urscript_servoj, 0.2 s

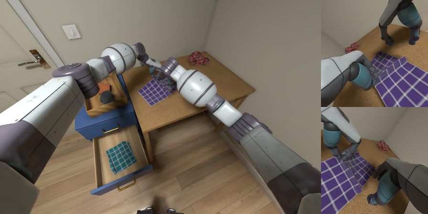R joints 66 19 -54 87 14 -94 71, 812 -55 908, -1 0 -100, 89 -45 -1, 61, tips 22 18 153, 30 98 154, 6 99 155. L joints 90 17 -83 39 107 -55 -55, 930 79 890, 0 1 -100, -42 91 1, 0, tips 21 -52 151, 29 -68 154, 6 -65 152. Torso joints 524. Base. Head 3 52. Camera 158 4 1492, 62 3 -78, 5 -100 0
servoj([1.1463, 0.3277, -0.9455, 1.5136, 0.2388, -1.6368, 1.2473]) # right
rq_move(125) # right
set_thumb([0.022, 0.018, 0.153]) # right
set_index([0.030, 0.098, 0.154]) # right
set_middle([0.006, 0.099, 0.155]) # right
servoj([1.5649, 0.3025, -1.4417, 0.6872, 1.8756, -0.9525, -0.9596]) # left
rq_move(255) # left
set_thumb([0.021, -0.052, 0.151]) # left
set_index([0.029, -0.068, 0.154]) # left
set_middle([0.006, -0.065, 0.152]) # left
set_torso([0.524])
set_base([0.000, 0.000, 0.0000])
set_head([0.0494, 0.9017])

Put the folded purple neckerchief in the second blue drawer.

servoj([1.1503, 0.2859, -0.9553, 1.4536, 0.2096, -1.6153, 1.2684]) # right
rq_move(141) # right
set_thumb([0.022, 0.022, 0.153]) # right
set_index([0.030, 0.093, 0.154]) # right
set_middle([0.006, 0.094, 0.155]) # right
servoj([1.5645, 0.2948, -1.4351, 0.6711, 1.8814, -0.9665, -0.9865]) # left
set_thumb([0.024, -0.072, 0.143]) # left
set_index([0.029, -0.052, 0.148]) # left
set_middle([0.006, -0.063, 0.151]) # left
set_base([0.000, 0.000, 0.0002])
set_head([0.0473, 0.8990])
